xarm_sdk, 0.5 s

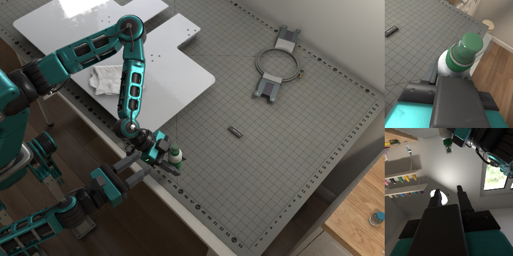R 480 251 284, 6 100 -2, -100 6 0, 40. L 484 394 94, 71 37 -60, 46 -89 0, 46. Camera 869 -33 1214, -34 42 -84, 70 71 7
right.set_servo_cartesian([480.1, 251.0, 284.1, -177.9, 88.9, -91.5])
right.set_gripper_position(357)
left.set_servo_cartesian([484.4, 394.0, 94.4, 179.9, -53.2, 27.7])
left.set_gripper_position(419)

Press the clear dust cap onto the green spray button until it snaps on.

right.set_servo_cartesian([477.1, 216.3, 297.1, -181.2, 88.9, -94.5])
left.set_servo_cartesian([461.3, 498.5, 72.6, 180.2, -53.1, 46.8])
left.set_gripper_position(330)
